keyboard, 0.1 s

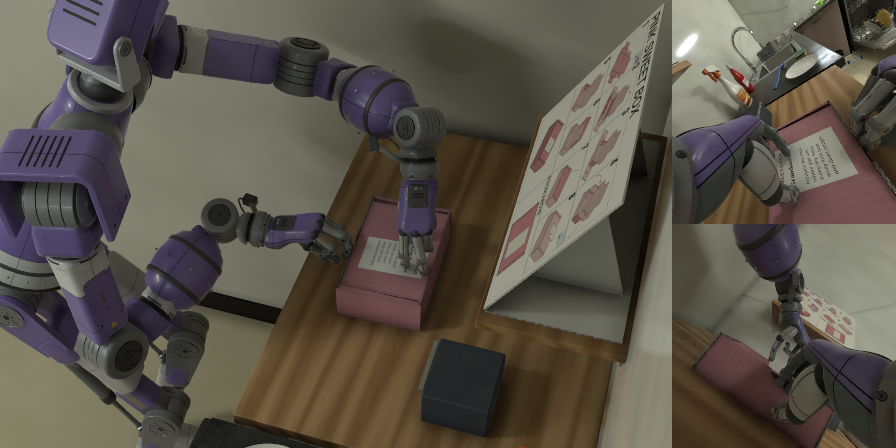R -44 1412 1246, 71 69 -16, 67 -72 -15, 19, tips 15 27 124, 23 62 124, 6 58 121, -10 40 66. L 81 1377 1218, 4 100 -1, 8 1 100, 50, tips 14 -18 124, 24 -75 125, -6 -89 127, -10 -40 66. Base. Camera 2304, -3 73 68, 100 4 0

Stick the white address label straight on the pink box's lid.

R> z9 index 0 2 -1 middle 0 2 0 L> a11 w2 x9 middle 0 2 -1
